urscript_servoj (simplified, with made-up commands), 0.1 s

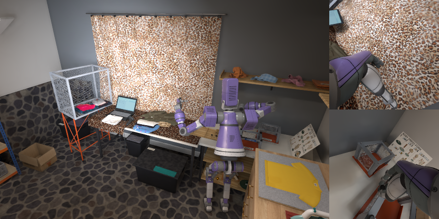R joints 146 62 -126 131 -101 107 -21, 379 -325 222, 0 1 -100, -9 -100 -1, 9, tips 16 33 124, 25 58 125, 5 56 125, -10 43 56. L joints 41 41 32 106 73 -51 65, 559 412 423, 67 -74 -2, -74 -67 0, 96, tips 15 12 123, 21 -106 124, 4 -106 125, -13 -107 122. Torso joints 399. Base. Camera -1642 557 1340, 90 4 -43, 4 -100 1
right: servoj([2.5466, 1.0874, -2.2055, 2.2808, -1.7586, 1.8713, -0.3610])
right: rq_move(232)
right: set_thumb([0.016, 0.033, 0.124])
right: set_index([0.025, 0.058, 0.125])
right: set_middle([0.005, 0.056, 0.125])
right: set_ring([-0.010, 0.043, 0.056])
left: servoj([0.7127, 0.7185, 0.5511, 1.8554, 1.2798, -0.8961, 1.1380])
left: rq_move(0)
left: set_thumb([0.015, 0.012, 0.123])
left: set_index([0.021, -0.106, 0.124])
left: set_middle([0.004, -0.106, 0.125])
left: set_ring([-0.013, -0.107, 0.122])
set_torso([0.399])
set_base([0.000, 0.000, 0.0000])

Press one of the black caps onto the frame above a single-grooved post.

right: servoj([2.6104, 1.2974, -2.2490, 2.2478, -1.9812, 1.8513, -0.7344])
right: rq_move(255)
right: set_thumb([0.019, 0.060, 0.113])
right: set_index([0.021, 0.044, 0.120])
right: set_middle([0.005, 0.043, 0.118])
right: set_ring([-0.010, 0.042, 0.056])
left: servoj([0.7133, 0.7188, 0.5501, 1.8552, 1.2780, -0.8960, 1.1393])
set_base([0.000, 0.000, 0.0002])
